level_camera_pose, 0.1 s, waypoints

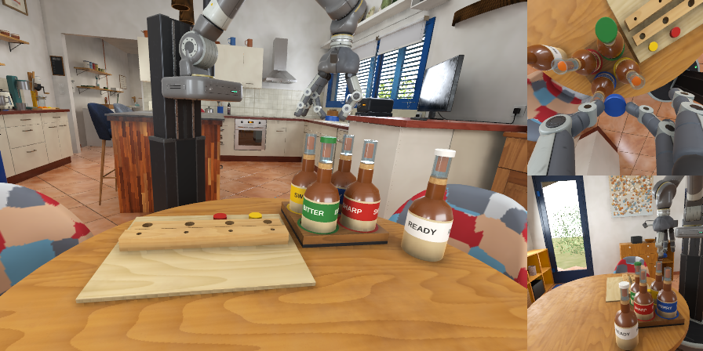R 207 6 778, 0 100 0, -90 0 44, 35, tips 0 -30 176, 30 97 176, 0 28 178, -30 98 175. Camera 348, 1 26 97, 100 -5 0
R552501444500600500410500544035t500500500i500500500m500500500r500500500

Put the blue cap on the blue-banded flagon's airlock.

R562504447500600500410500544021t500507498i500501499m500489497
